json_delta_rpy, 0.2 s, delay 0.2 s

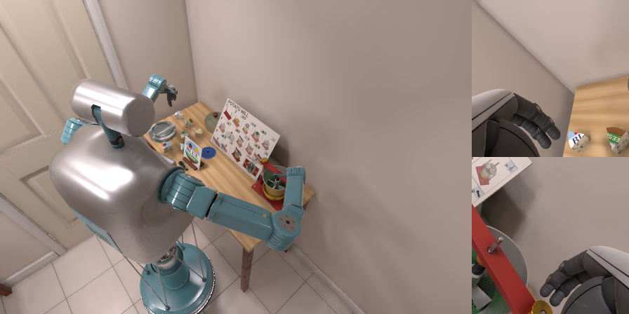R 489 -456 213, 2 0 -100, 100 0 2, 39, tips 15 20 124, 24 74 125, 6 74 125. L 616 371 272, 0 3 -100, -90 -44 -1, 41, tips 15 -19 125, 24 -75 125, 7 -75 126. Base. Camera -264 -586 1211, 57 34 -75, 52 -86 0

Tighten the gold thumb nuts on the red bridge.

{"right": {"position": {"x": -0.1, "y": -0.1, "z": -0.1}, "rotation": {"roll": 0.3, "pitch": -0.4, "yaw": 0.8}}}
